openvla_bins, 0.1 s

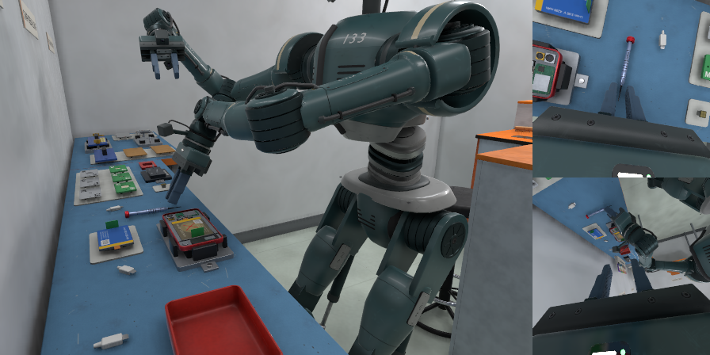R -248 -260 874, 27 82 -51, 95 -12 30, 35. L -212 44 795, -43 90 3, -45 -24 86, 16. Base. Camera 290, -2 -96 -28

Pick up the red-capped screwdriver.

128 128 128 128 128 128 80 128 130 129 128 128 128 35 128 128 128
